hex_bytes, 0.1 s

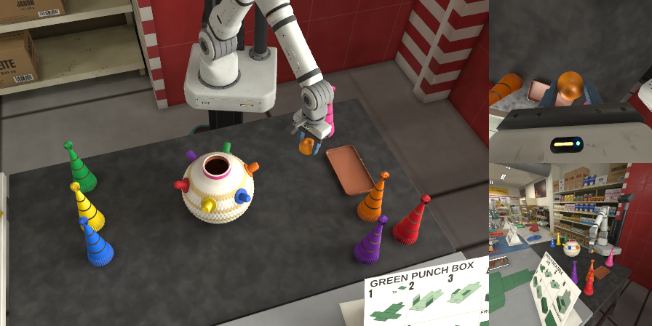R 213 1112 922, 0 100 2, -70 -1 72, 49. Base. Camera 1290, 1 79 61, 100 -1 0

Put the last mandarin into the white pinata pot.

9028667827FB80080D985800800800
